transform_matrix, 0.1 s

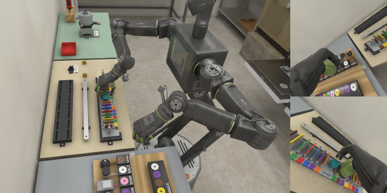R 457 -42 87, 0 0 -100, 100 -8 0, 38, tips 15 20 125, 24 73 126, 6 73 125, -10 41 66, -21 39 59. L 382 364 206, 1 0 -100, -100 0 -1, 0, tips 15 -42 124, 24 -50 125, 6 -50 125, -10 -42 60, -22 -40 55. Base. Camera 594 897 947, -27 -69 -67, -96 28 9
right matrix: 0.080 0.997 0.004 0.457 0.997 -0.080 -0.002 -0.042 -0.002 0.004 -1.000 0.087; gripper: 0.038; thumb: 0.015 0.020 0.125; index: 0.024 0.073 0.126; middle: 0.006 0.073 0.125; ring: -0.010 0.041 0.066; little: -0.021 0.039 0.059
left matrix: -0.001 -1.000 0.007 0.382 -1.000 0.001 -0.003 0.364 0.003 -0.007 -1.000 0.206; gripper: 0.000; thumb: 0.015 -0.042 0.124; index: 0.024 -0.050 0.125; middle: 0.006 -0.050 0.125; ring: -0.010 -0.042 0.060; little: -0.022 -0.040 0.055
base: 0.000 0.000 0.000

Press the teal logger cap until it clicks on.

right matrix: 0.080 0.997 0.003 0.457 0.997 -0.080 -0.002 -0.042 -0.002 0.003 -1.000 0.088; gripper: 0.028; thumb: 0.015 0.025 0.125; index: 0.024 0.066 0.126; middle: 0.006 0.068 0.125; ring: -0.010 0.040 0.065; little: -0.021 0.039 0.060
left matrix: -0.001 -1.000 0.008 0.382 -1.000 0.001 -0.002 0.364 0.002 -0.008 -1.000 0.206; thumb: 0.015 -0.044 0.123; index: 0.023 -0.049 0.125; middle: 0.006 -0.049 0.124; little: -0.021 -0.040 0.055
